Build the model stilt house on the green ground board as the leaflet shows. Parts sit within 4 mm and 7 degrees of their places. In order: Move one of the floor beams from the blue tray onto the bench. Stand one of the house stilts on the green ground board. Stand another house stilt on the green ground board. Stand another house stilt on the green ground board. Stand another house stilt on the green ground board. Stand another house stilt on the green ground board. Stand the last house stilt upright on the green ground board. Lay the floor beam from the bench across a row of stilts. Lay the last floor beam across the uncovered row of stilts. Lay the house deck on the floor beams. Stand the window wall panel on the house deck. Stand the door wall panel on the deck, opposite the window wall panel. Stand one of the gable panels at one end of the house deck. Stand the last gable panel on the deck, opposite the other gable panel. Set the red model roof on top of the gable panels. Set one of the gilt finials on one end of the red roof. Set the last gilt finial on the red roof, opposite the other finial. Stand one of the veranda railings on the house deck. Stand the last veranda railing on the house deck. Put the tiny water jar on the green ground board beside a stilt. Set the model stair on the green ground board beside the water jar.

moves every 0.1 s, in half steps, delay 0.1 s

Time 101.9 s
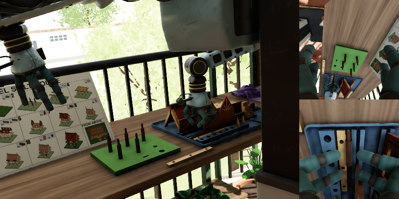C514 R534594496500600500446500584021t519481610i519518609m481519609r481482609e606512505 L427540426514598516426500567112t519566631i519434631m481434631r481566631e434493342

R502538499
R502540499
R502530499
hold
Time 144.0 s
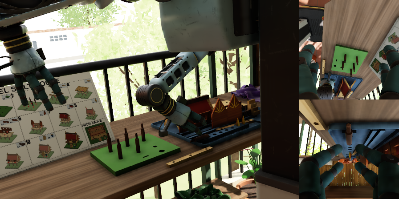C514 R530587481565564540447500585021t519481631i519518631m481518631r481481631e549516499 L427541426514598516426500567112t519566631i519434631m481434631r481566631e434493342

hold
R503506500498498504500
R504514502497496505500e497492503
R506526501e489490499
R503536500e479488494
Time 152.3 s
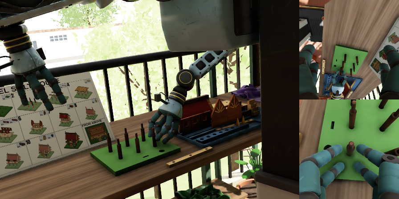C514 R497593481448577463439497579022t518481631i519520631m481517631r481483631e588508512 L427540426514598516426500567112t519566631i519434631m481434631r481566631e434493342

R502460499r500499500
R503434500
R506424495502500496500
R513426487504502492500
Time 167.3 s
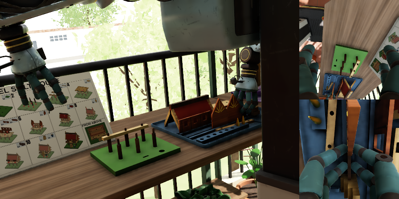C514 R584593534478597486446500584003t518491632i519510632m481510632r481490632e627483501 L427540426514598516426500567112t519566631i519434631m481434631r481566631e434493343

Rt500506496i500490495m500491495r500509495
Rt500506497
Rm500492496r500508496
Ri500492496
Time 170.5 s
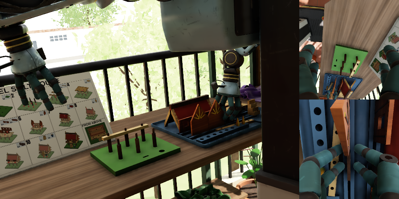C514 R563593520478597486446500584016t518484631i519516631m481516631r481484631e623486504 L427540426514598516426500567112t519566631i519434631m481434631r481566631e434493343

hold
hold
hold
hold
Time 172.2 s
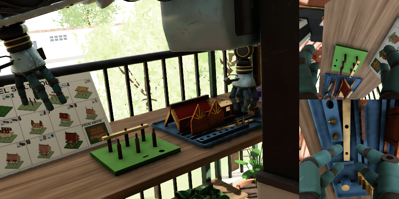C514 R583588522497600498456500590020t518482631i519518631m481518631r481482631e632479497 L427540426514598516426500567112t519566631i519434631m481434631r481566631e434493343

R514528498
R506514498
hold
hold
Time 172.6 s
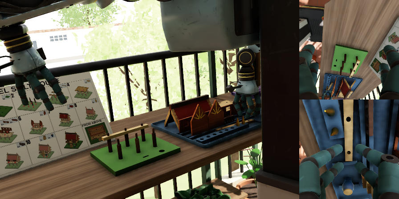C514 R585593522500600500457500590020t518482631i519518631m481518631r481482631e630481499 L427540426514598516426500567112t519566631i519434631m481434631r481566631e434493343

hold
R502504499
R502512499
R502524499
R502534499
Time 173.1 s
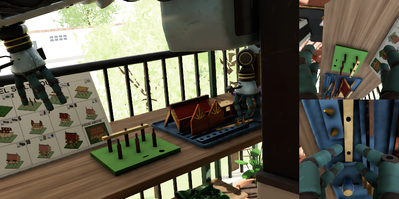C514 R585594522500600500457500590020t518482631i519518631m481518631r481482631e630481499 L427540426514598516426500567112t519566631i519434631m481434631r481566631e434493343

R502534499
R502528499
R500518497
hold
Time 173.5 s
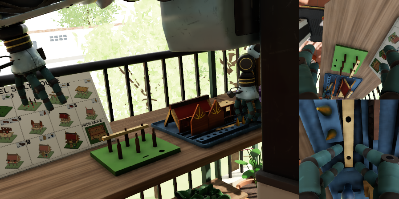C514 R585599523500600500457500590020t518482631i519518631m481518631r481482631e627484501 L427540426514598516426500567112t519566631i519434631m481434631r481566631e434493343

Ri500502501
R500502500t500505500i500497501m500495500r500505500
hold
Rt500505500i500496500m500494500r500505500
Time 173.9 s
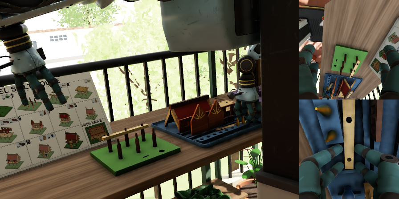C514 R585600522500600500457500590017t518483631i519516631m481518631r481482631e627484501 L427540426514598516426500567112t519566631i519434631m481434631r481566631e434493343

Rt500502499i500496498m500496498r500504498
Rt500508496i500487494m500488494r500513494
Rt500513494i500479490m500480490r500521490
Rt500515493i500477488m500478489r500522489
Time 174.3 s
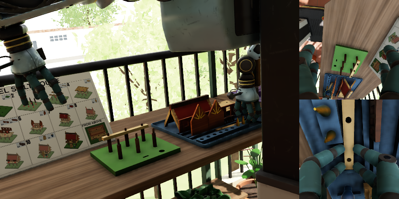C514 R585600523500600500457500590011t518486630i519514630m481514630r481486630e627484501 L427540426514598516426500567112t519566631i519434631m481434631r481566631e434493343

Ri500478489m500479490
Rr500521490
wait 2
R502486499
R499468496
R488436489
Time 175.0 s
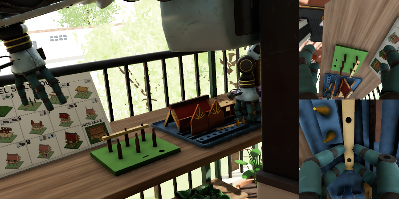C514 R585600523500600500457500590010t518487630i519513630m481513630r481487630e627484501 L427540426514598516426500567112t519566631i519434631m481434631r481566631e434493343

R474408478
R450384459500498500500
R424372441
R396376422500494500500
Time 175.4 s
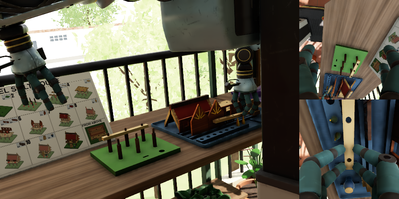C514 R582588520500600500457500590010t518487630i519513630m481513630r481487630e631479497 L427540426514598516426500567112t519566631i519434631m481434631r481566631e434493343

R374390412499494498500
R359420409499492498500
R350450411
R347474414498494501500
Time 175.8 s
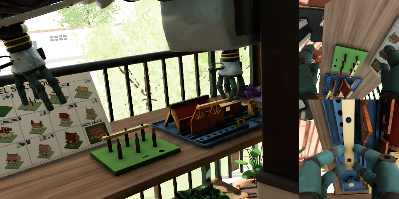C514 R564571508500600500454500589010t518487630i519513630m481513630r481487630e630479499 L427540426514598516426500567112t519566631i519434631m481434631r481566631e434493343

R347488414500492503500e362572581
R346494418500492503500
R342496423501492502500
R339496429501494502500
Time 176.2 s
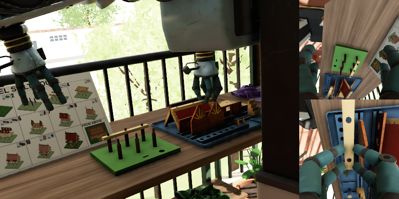C514 R540568495500600500451500587010t518487630i519513630m481513630r481487630e611490511 L427540426514598516426500567112t519566631i519434631m481434631r481566631e434493343

R336498434500494503500
R338506440500494503500
R344518448500492503500e334538482
R363538458e358534470
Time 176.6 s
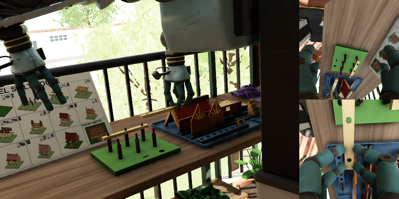C514 R514568485501600500448500586010t518487630i519513630m481513630r481487630e582500516 L427540426514598516426500567112t519566631i519434631m481434631r481566631e434493342

R389556467500494503500
R425558479
R456550487
R481532495
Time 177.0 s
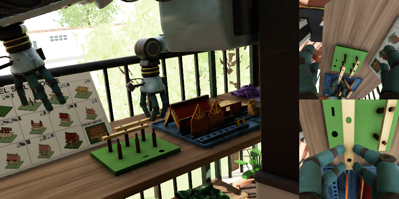C514 R495575479501600500446500584010t518487630i519513630m481513630r481487630e562505511 L427541426514598516426500567112t519566631i519434631m481434631r481566631e434493342

hold
hold
hold
hold
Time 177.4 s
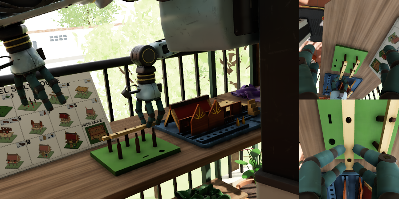C514 R492579479500600500445500584010t518487630i519513630m481513630r481487630e560507510 L427540426514598516426500567112t519566631i519434631m481434631r481566631e434493342

hold
hold
hold
R504500502
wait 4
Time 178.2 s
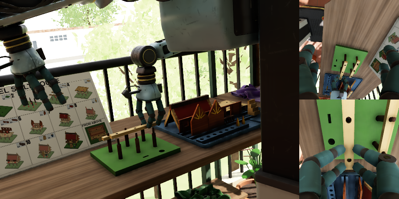C514 R492579479500600500445500584010t518487630i519513630m481513630r481487630e560507510 L427541426514598516426500567112t519566631i519434631m481434631r481566631e434493342

R504500499
R507502499
R507504499498502501500
R504508499
R504512499
R503514500500500500500
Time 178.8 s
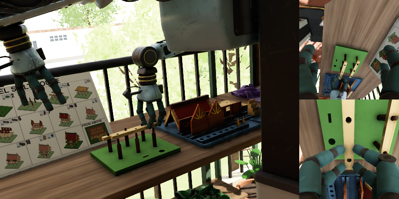C514 R492580479499600500446500584010t518487630i519513630m481513630r481487630e561507510 L427540426514598516426500567112t519566631i519434631m481434631r481566631e434493342

R503514500
R503512500
R503512500
R503514500
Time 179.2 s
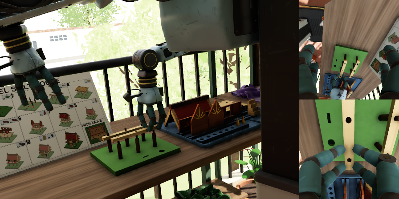C514 R492582479500600500446500584010t518487630i519513630m481513630r481487630e561508509 L427541426514598516426500567112t519566631i519434631m481434631r481566631e434493342

R503514500
R502514499
R502514499
R502512499
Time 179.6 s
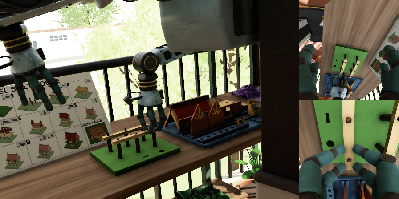C514 R492584479500600500446500584010t518487630i519513630m481513630r481487630e561509509 L427541426514598516426500567112t519566631i519434631m481434631r481566631e434493342

R503508500
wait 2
Rt500510496i500482492m500484493r500515493
R503502500t500503499i500494498m500494498r500505498
Rt500499500i500501500m500501500r500499500
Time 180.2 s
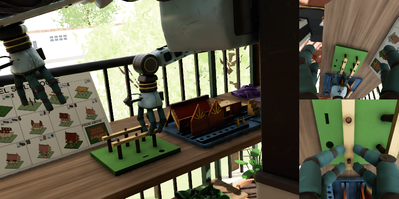C514 R492586479500600500446500584011t518486630i519513630m481514630r481486630e560510508 L427541426514598516426500567112t519566631i519434631m481434631r481566631e434493342

Rt500498500i500502500m500502500r500498500
Ri500502500m500502500
hold
R503498500
R503490500
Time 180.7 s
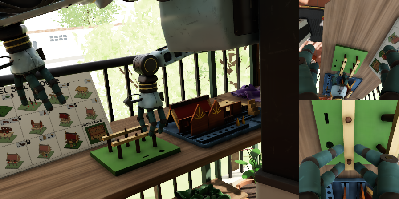C514 R492586479500600500446500584016t518484630i519516631m481516630r481484630e560510508 L427541426514598516426500567112t519566631i519434631m481434631r481566631e434493342

R503480500
R507460505
R512444511t500494500i500506500m500506500r500494500
R524428522t500481501i500519501m500518501r500481501e525462526
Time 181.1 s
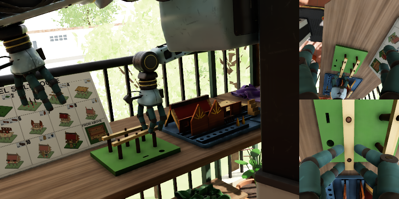C514 R493582479500600500446500584016t518484630i519516631m481516630r481484630e561509509 L427541426514598516426500567112t519566631i519434631m481434631r481566631e434493342

R535424539t500470501i500530501m500530501r500470501
R551432559t500463500i500538500m500538500r500462500
R566444573t500464498i500540497m500540497r500460497
R576464585t500467492i500538491m500538491r500462491
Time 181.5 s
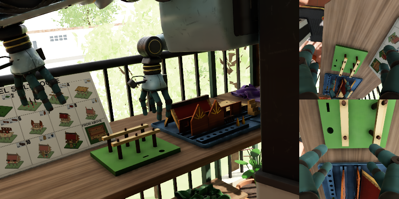C514 R498571486499600500446500584082t518449632i519548632m481548632r481453632e567503513 L427541426514598516426500567112t519566631i519434631m481434631r481566631e434493342

R581480591t500477492i500526491m500526491r500474491
R584492594
R584498594t500495497
R582500595i500502498
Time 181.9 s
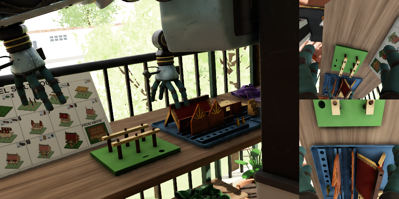C514 R510568500499600499446500584112t518422624i519578624m481578624r481422624e582498517 L427540426514598516426500567112t519566631i519434631m481434631r481566631e434493342

R582500595m500501499e580468496
R584498594500500497500
R584498594
R584500594
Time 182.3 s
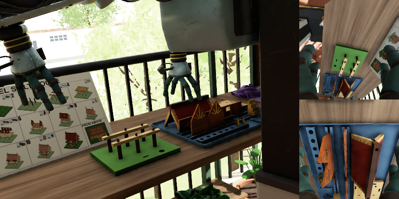C514 R523568515500600499445500584112t518421623i519579623m481580623r481421623e596494516 L427540426514598516426500567112t519566631i519434631m481434631r481566631e434493342

R582500595
R584500594
R584500594
R584502594
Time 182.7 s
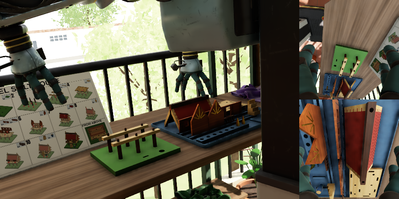C514 R536568530500600499445501584112t518421623i519579623m481580623r481421623e606490514 L427540426514598516426500567112t519566631i519434631m481434631r481566631e434493342

R582508595
R582522595
R582538593
R584552594
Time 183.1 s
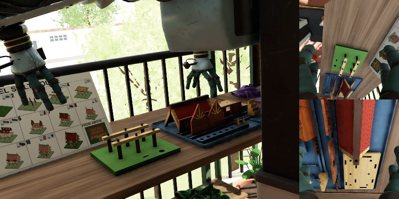C514 R548570545500600499445501584112t518421623i519579623m481580623r481421623e611488511 L427540426514598516426500567112t519566631i519434631m481434631r481566631e434493342

R584562594
R582568593502500499500e474520509
R581568591
R572564583502500499500
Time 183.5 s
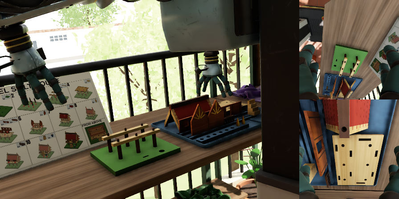C514 R561580559500600498446502584112t518421623i519579623m481580623r481421623e611490511 L427540426514598516426500567112t519566631i519434631m481434631r481566631e434493342

R562558571
R546544552
R531530534
R518514519
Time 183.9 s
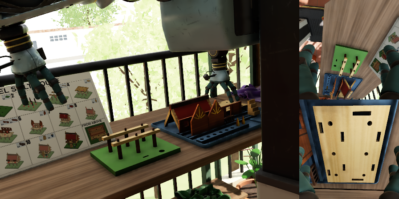C514 R571589571501600498446502584112t518421623i519579623m481580623r481421623e604495513 L427540426514598516426500567112t519566631i519434631m481434631r481566631e434493342

hold
hold
R502500499
hold
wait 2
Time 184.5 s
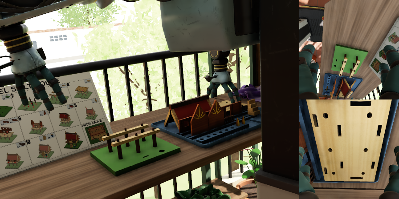C514 R572590572501600499446501584112t518421623i519579623m481580623r481421623e602497513 L427540426514598516426500567112t519566631i519434631m481434631r481566631e434493342

hold
R499498496
hold
R499498496
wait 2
R499506498
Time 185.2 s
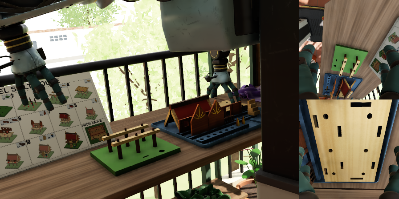C514 R572590572501600499446501584112t518421623i519579623m481580623r481421623e602497513 L427540426514598516426500567112t519566631i519434631m481434631r481566631e434493342

R497514497
R497530497
R500542497
R500542497
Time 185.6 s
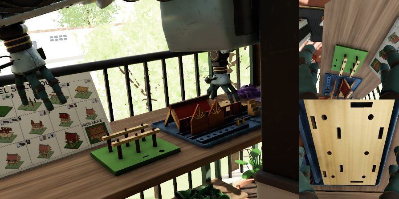C514 R572593572501600499445502584112t518421623i519579623m481580623r481421623e601498513 L427540426514598516426500567112t519566631i519434631m481434631r481566631e434493342

R500534497
R500520497
R502510499
hold
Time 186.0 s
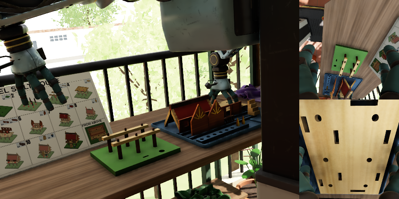C514 R572598572501600499446502584112t518421623i519579623m481580623r481421623e597502513 L427540426514598516426500567112t519566631i519434631m481434631r481566631e434493342

Rt500505504i500495504m500494504r500505504
hold
Rt500505504i500495504r500506504
Rt500502501i500494503m500495503r500506503
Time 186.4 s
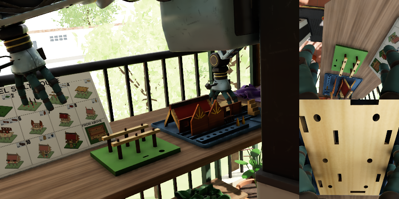C514 R572599572501600499446501584112t518424626i519576626m481576625r481424626e597502513 L427540426514598516426500567112t519566631i519434631m481434631r481566631e434493342

Rt500505502i500494503m500495502r500507503
Rt500510504i500486505m500487505r500514505
Rt500515505i500479507m500479507r500522507
Rt500515505i500477507m500478507r500523507
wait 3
R500496497
R502492499
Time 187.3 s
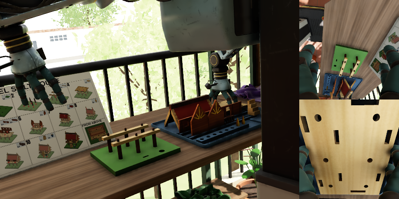C514 R572599572501600499446501584112t518427627i519574626m481574626r481427627e597502513 L427540426514598516426500567112t519566631i519434631m481434631r481566631e434493342

R502488499
R502484499
R500486497
hold
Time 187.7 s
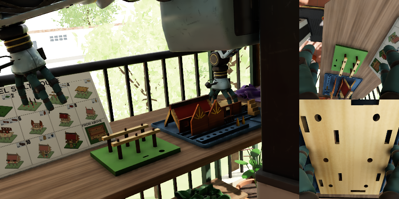C514 R572597572501600499445501584112t518427627i519574626m481574626r481427627e598501513 L427540426514598516426500567112t519566631i519434631m481434631r481566631e434493342

hold
hold
hold
R500486497t500516506i500474508m500475508r500525508
R500472497t500517506m500474508
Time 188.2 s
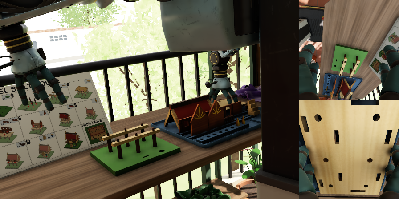C514 R572597572501600499446501584112t518427627i519574626m481574626r481427627e598501513 L427540426514598516426500567112t519566631i519434631m481434631r481566631e434493342

R500448497i500473508r500526508
R500428497
R500410497
R496402493
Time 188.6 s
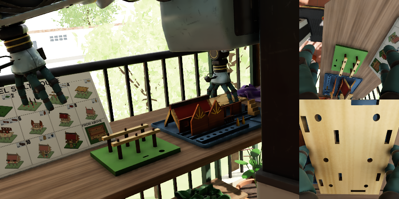C514 R572589572501600499446501584112t518428627i519574626m481574626r481427627e602497513 L427540426514598516426500567112t519566631i519434631m481434631r481566631e434493342

R486398483
R470396470
R452398452
R434402433
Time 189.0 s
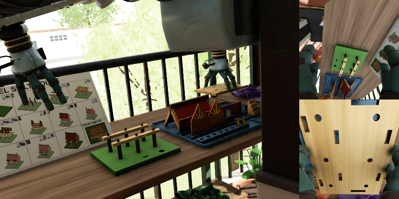C514 R569574569501600499446501584112t518428627i519574626m481574626r481427627e609490512 L427540426514598516426500567112t519566631i519434631m481434631r481566631e434493342

R419418419e514470498
R410440411
R405464405
R402482402
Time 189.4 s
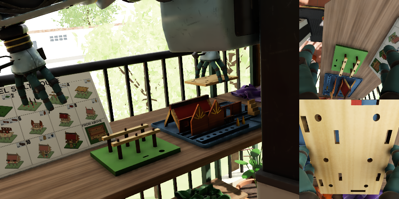C514 R557562558501600500446501584112t518428627i519574626m481574626r481427627e613485511 L427540426514598516426500567112t519566631i519434631m481434631r481566631e434493342

R402492402
R402496402
R401496403
R402498402m500473508r500525507
